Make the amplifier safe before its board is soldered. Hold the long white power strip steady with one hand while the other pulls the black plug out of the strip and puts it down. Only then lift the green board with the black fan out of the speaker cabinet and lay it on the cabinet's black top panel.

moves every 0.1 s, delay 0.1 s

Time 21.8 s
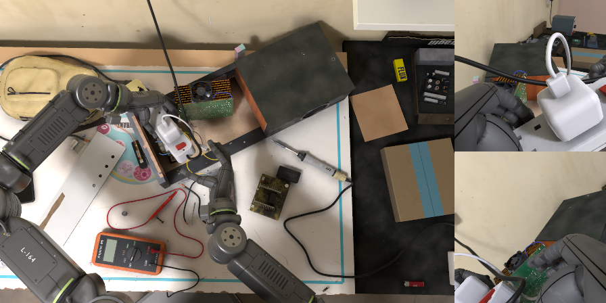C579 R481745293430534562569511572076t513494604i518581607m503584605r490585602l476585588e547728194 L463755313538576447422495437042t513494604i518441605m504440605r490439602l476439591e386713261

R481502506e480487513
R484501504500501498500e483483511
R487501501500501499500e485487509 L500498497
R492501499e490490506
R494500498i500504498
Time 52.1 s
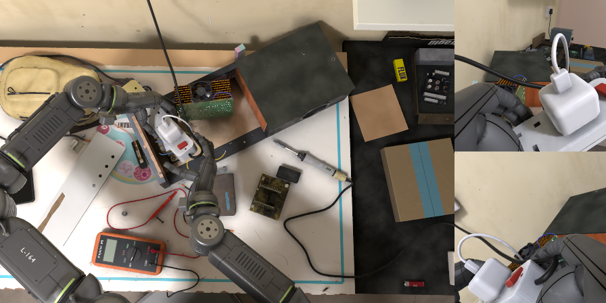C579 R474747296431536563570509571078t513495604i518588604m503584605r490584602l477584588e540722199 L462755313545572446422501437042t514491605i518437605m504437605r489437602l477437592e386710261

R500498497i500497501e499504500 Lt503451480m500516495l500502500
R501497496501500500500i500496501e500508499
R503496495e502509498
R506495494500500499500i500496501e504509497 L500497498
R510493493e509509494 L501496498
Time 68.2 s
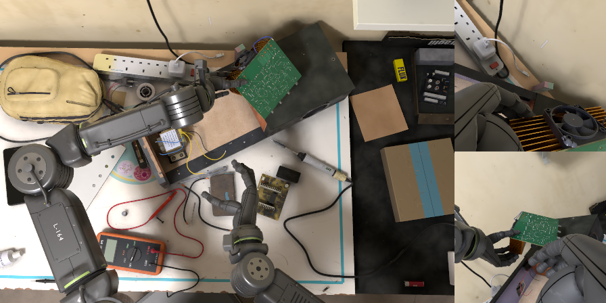C579 R495730278431538562569509572076t513495604i518584605m503583605r490584602l477584588e564714183 L505744337587539531549422460046t513490605i518431606m503432605r490433602l477436591e412713281

L518515501488489491500
L514517500492493494500
L508521499495495496500
L503525499497497497500e505527501
L500528499e504544497
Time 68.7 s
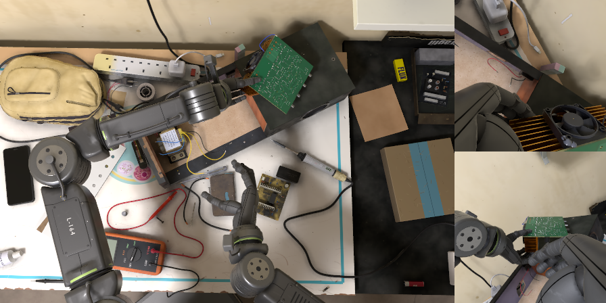C579 R495730278431538562569509572076t513495604i518584605m503583605r490584602l477584588e564715183 L511752338586536536545414478046t513490605i518431606m503432605r490433602l477436591e418718283

L498524499e502535496
L497521499e501526496
L498513499501499499500
L500508498
L500504498
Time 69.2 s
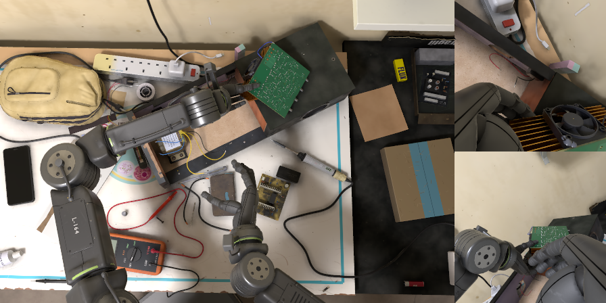C579 R495730278431538562569509572076t513495604i518584605m503583605r490584602l477584588e564714183 L510761339586535536545413478046t513490605i518431606m503432605r490433602l477436591e418728282

L500502498
L499501499
hold
hold
hold
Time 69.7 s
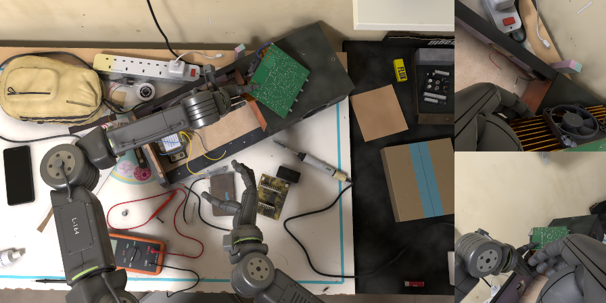C579 R495730278431538562569509572076t513495604i518584605m503583605r490584602l477584588e564714183 L510762339587534536544413478046t513490605i518431606m503432605r490433602l477436591e418728282

L500499499t501466491i499519497m501511498r500506499
Lt500492500i500505500m500503500r500501500
Lt500501500i500499500m500499500r500499500l500499500
Lt500501500i501499500m500499500r500498500l500498500
Lt499501500i500498500m500498500r500497500l500497500
Lt499502499i500498500m500498500r500497500l500497500
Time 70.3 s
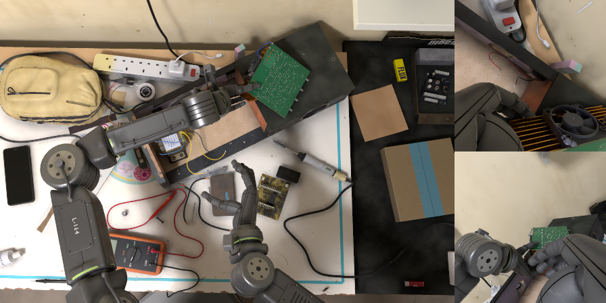C579 R495730278431538562569509572076t513495604i518584605m503583605r490584602l477584588e564714183 L510762339586535536544413478051t513492605i518428606m503429606r489430602l477434592e418728282

Lt499506499i500494500m500493500r500494500l500493500
L500499498t500510499i500487499m500487499r500489500l500491500
Li500487499m500485499l500491499
Lt500504500i500493499m500493499
Li500501500m500501500r500499499l500496499
